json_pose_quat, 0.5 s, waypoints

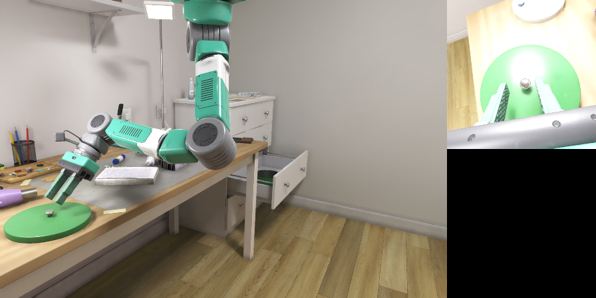R 18 439 818, -25 66 -71, 94 34 -1, 42. Base. Camera -847 486 1143, 81 -53 -24, -54 -84 2
{"arm": {"position": [0.018, 0.439, 0.818], "rotation": [0.313, -0.530, -0.758, -0.216], "gripper": 0.042}, "base": [0.000, 0.000, 0.000]}

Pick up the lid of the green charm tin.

{"arm": {"position": [0.017, 0.454, 0.811], "rotation": [0.309, -0.537, -0.755, -0.217]}}
